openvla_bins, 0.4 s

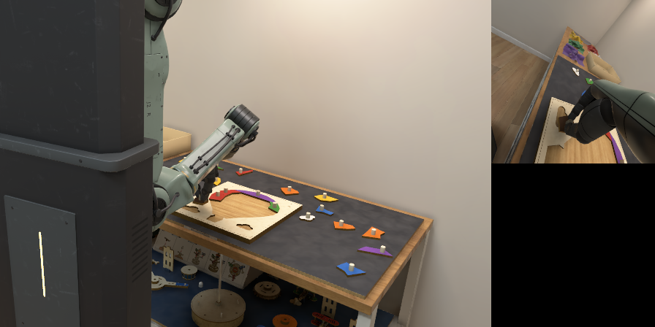R -121 81 1289, -9 94 33, -62 -31 72, 0, tips 20 42 148, 22 69 150, 8 54 78, -13 50 69. Base. Camera 579, 8 -94 -32

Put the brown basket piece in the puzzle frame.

157 145 109 125 164 141 0 128 128 128 128 128 128 128 128 128 128 128 128 128 128 128
